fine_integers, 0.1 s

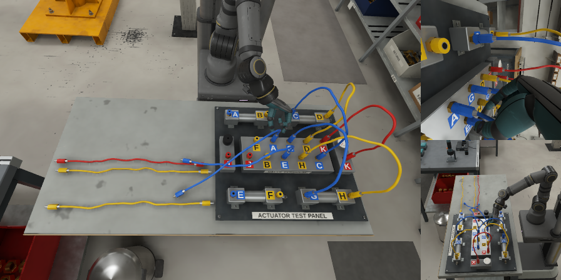R 437 175 933, 66 6 -75, -9 100 0, 13, tips 13 22 104, 13 57 105, 6 37 61. Base. Camera 755 -71 1482, -45 4 -89, -2 100 5
43684,17491,93339,-1133,24181,449,1257,1261,2171,10445,1288,5726,10505,555,3651,6141,0,0,0

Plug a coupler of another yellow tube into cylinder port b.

41898,15572,96140,-156,25551,269,1256,1256,2187,10446,1299,5735,10499,552,3660,6217,1,18,-1
